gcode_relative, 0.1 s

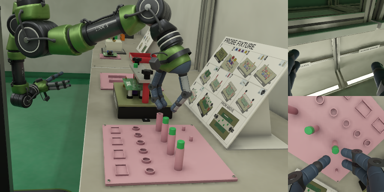R 496 -441 103, -2 3 -100, -71 70 4, 19, tips 0 -19 145, 12 17 147, -12 17 147. L 148 364 -28, 91 27 31, -32 94 14, 126, tips 0 75 145, 12 -74 147, -12 -74 147. Base. Camera 312 -1118 325, 17 95 -28, 99 -16 6

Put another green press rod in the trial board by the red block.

T1 G91 G1 X0.0 Y0.0 Z0.0 A0.0 B0.0 C0.0 S19.6
